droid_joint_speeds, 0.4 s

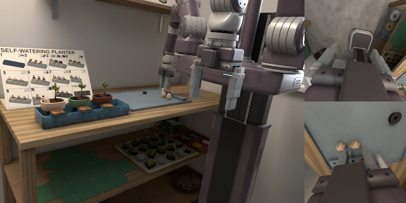R joints 123 47 38 65 1 31 -125, -184 -561 76, 1 0 -100, 3 -100 0, 40. L joints -4 6 34 108 0 32 4, 377 167 252, 0 0 -100, 0 -100 0, 94. Torso joints 845. Base. Camera 842 469 380, -65 -71 -27, -76 65 10

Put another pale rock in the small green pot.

[-0.01, 0.25, 0.00, -0.15, -0.04, -0.11, 0.04, 0.57, 0.00, 0.00, 0.00, 0.00, 0.00, 0.00, 0.00, 0.00, 0.000, 0.000, 0.000, 0.000]
